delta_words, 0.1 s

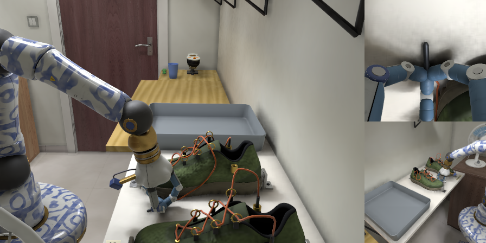R -39 484 642, 23 97 8, 15 -11 98, 0, tips 0 -5 133, 8 6 132, -4 5 134. Base. Camera 1567, 0 37 93, 100 -1 0

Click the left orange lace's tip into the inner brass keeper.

R up 19 tipaway 0t500504497i496497497m506494495 B500500500
